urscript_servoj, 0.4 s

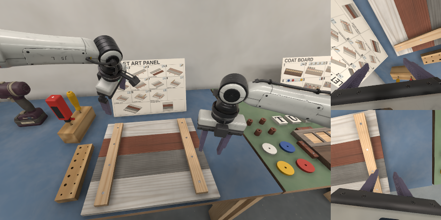R joints 84 41 -85 107 86 -92 -103, 439 -167 88, 0 0 -100, -21 -98 0, 54. L joints 113 26 -117 83 -96 74 -47, 629 216 182, 41 25 -88, -90 27 -34, 128. Torso joints 317. Base. Head 0 40. Camera 155 0 516, 77 0 -64, 0 -100 0
servoj([1.4661, 0.7203, -1.4895, 1.8625, 1.4972, -1.6042, -1.7917]) # right
rq_move(147) # right
servoj([1.9795, 0.4579, -2.0487, 1.4431, -1.6708, 1.2928, -0.8171]) # left
rq_move(1) # left
set_torso([0.317])
set_base([0.000, 0.000, 0.0000])
set_head([-0.0009, 0.6987])

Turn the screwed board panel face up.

servoj([1.9265, 0.4153, -2.0373, 1.4142, -1.6838, 1.2223, -1.0894]) # left
rq_move(0) # left
set_base([0.000, 0.000, 0.0005])
set_head([-0.0023, 0.6987])
